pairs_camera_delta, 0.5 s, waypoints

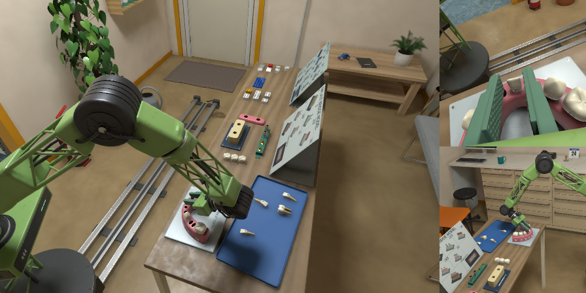R -120 194 1015, -73 9 68, 51 -59 63, 25. Base. Camera 913, 0 -74 -68

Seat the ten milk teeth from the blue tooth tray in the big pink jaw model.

position x=+56 y=-24 z=-18 rotation rx=-25.0 ry=+8.1 rz=+19.9 | base forward=+0 left=+0 turn_left=+0.0
